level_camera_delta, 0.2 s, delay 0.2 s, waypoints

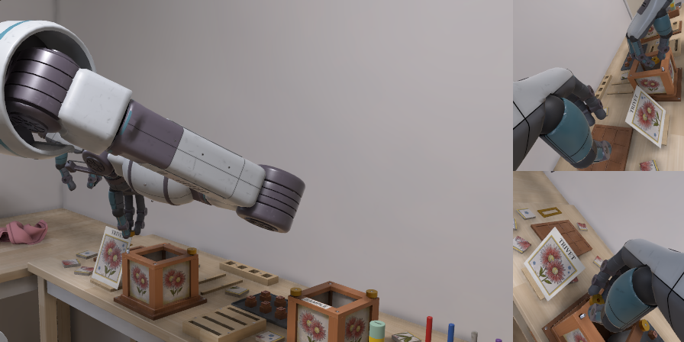R -316 461 1641, 6 100 2, 31 -3 95, 12, tips 22 42 153, 35 74 154, 9 74 154. L -492 386 1856, 17 98 -1, -98 17 8, 36, tips 22 -30 153, 34 -87 155, 9 -86 154. Base. Camera 652, 0 18 98, 100 -2 0

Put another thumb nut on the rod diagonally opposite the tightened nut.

R498517489498503499488t501524491i497488495m499489495 L500500500500499500501t500500500i500501500m500500500 B500500500
